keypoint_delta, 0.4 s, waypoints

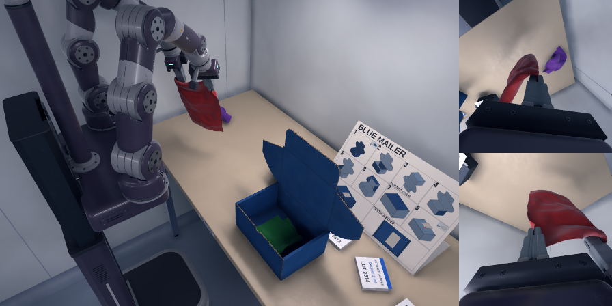R -83 607 1073, 16 89 43, -98 10 16, 2. L -203 625 1169, 13 97 22, 9 -23 97, 2. Base. Camera 951, -2 66 75, 100 3 0

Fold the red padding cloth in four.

R504483497497499504506502493 L494508497504499500502501492 B500500500
